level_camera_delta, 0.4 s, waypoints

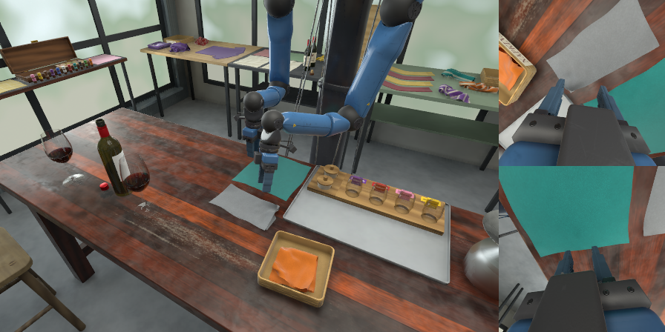R 10 642 987, 0 100 -1, -52 -1 -85, 38. L 44 627 754, -12 96 -26, -16 24 96, 64. Base. Camera 724, -1 59 81, 100 1 0

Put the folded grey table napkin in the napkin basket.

R501500501500500500500 L482500495511472500509 B500500500
